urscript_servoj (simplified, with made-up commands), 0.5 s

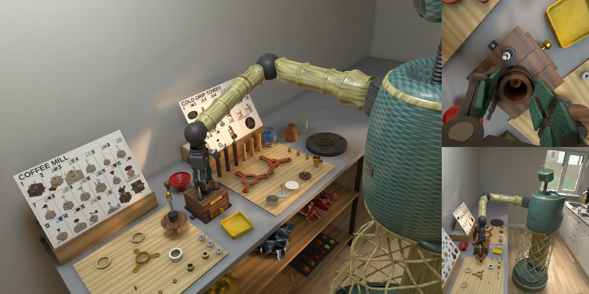R joints 97 51 72 103 -89 -76 -112, 747 -268 145, 0 0 -100, 30 95 0, 58. Torso joints 713. Base. Camera 585 813 968, 6 -85 -52, -99 0 -11
servoj([1.6858, 0.8924, 1.2504, 1.7917, -1.5552, -1.3315, -1.9526])
rq_move(123)
set_torso([0.713])
set_base([0.000, 0.000, 0.0000])

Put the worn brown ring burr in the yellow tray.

servoj([1.6859, 0.8907, 1.2501, 1.7900, -1.5541, -1.3310, -1.9440])
rq_move(164)
